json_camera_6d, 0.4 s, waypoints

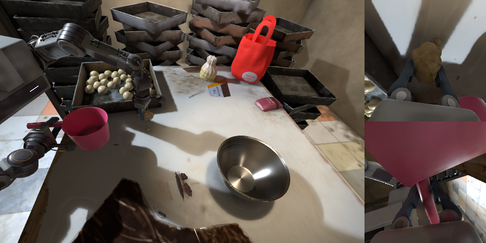R -458 9 593, -11 -59 80, -6 80 59, 16. L -182 -35 780, -10 69 72, -25 68 -69, 32. Base. Camera 638, 9 -69 -72
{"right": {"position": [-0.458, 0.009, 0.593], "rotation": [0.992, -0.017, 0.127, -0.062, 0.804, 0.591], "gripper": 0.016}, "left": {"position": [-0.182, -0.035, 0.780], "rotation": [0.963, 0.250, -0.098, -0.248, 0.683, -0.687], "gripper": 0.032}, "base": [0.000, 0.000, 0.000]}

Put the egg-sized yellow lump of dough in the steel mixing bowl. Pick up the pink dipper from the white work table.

{"right": {"position": [-0.448, -0.049, 0.531], "rotation": [0.995, -0.008, 0.095, -0.051, 0.800, 0.598], "gripper": 0.001}, "left": {"position": [-0.175, -0.084, 0.705], "rotation": [0.995, 0.095, 0.029, -0.049, 0.720, -0.692], "gripper": 0.031}, "base": [0.000, 0.000, 0.000]}
